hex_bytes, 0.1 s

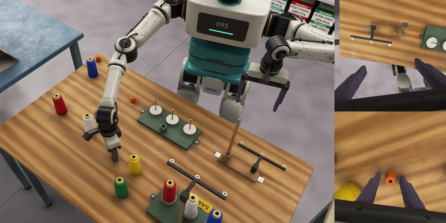R -195 1123 705, 0 100 0, -44 0 90, 50. L 363 858 775, 0 100 0, -95 0 30, 128. Base. Camera 1144, 2 76 64, 100 -3 0

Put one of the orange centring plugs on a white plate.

7F77FF80C8008008009C3800800800800800800000800800800
